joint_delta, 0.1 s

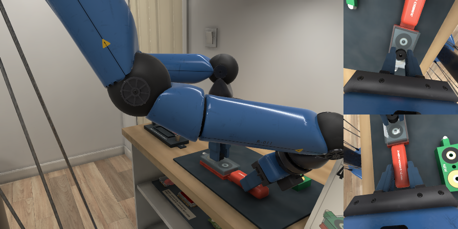R joints 22 20 60 37 -102 61, 493 -245 32, -9 67 -74, 99 12 -1, 33. L joints -40 28 61 0 -90 141, 479 -122 51, 0 0 -100, -98 -19 0, 25. Torso joints 810. Base. Camera 123 -668 364, 36 88 -30, 92 -38 -2

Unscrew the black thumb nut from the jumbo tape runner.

R500500500499501499467 L500498502500500735515 B500500500
